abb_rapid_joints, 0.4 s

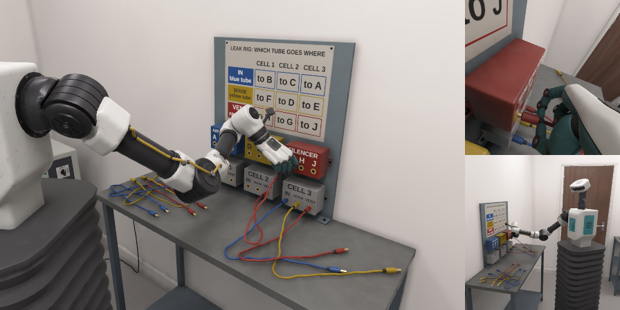R joints 28 38 74 -8 -102 113, 432 -634 178, 27 -20 -94, -60 -80 -1, 0, tips 19 36 106, 25 55 109, 7 45 63, -10 43 56, -22 41 51. Torso joints 442. Base. Camera -624 -533 636, 93 6 -36, 7 -100 1
MoveAbsJ [27.8,38.0,73.7,-8.1,-102.4,112.9], vmax, fine, tool0;
g_MoveTo 0.0;
Set_thumb [18.8,35.6,105.7];
Set_index [25.3,54.5,108.9];
Set_middle [6.8,44.9,62.6];
Set_ring [-9.7,42.8,56.3];
Set_little [-21.6,41.3,51.2];
Set_torso [441.6];
Set_base [0.0,0.0,0.0];

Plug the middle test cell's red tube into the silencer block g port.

MoveAbsJ [31.5,36.5,69.2,-10.5,-99.7,111.4], vmax, fine, tool0;
Set_thumb [18.7,44.7,101.6];
Set_index [20.9,45.3,102.6];
Set_ring [-10.2,42.4,56.4];
Set_little [-21.0,40.6,51.8];
Set_base [-0.1,0.0,0.0];
